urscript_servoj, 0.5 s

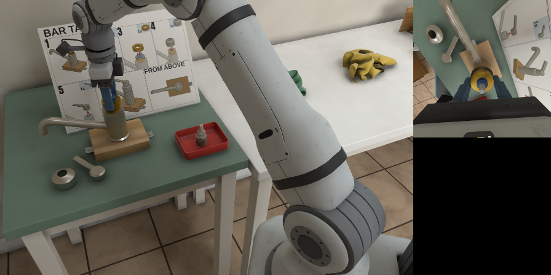R joints 32 40 80 0 60 130, 588 -337 150, 0 0 -100, 29 -96 0, 49. Torso joints 495. Base. Camera 162 355 687, 18 -74 -65, -97 -24 0
servoj([0.5667, 0.7007, 1.3945, -0.0035, 1.0472, 2.2774])
rq_move(141)
set_torso([0.495])
set_base([0.000, 0.000, 0.0000])

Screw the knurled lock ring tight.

servoj([0.5658, 0.7024, 1.3919, -0.0018, 1.0503, 2.9608])
rq_move(106)
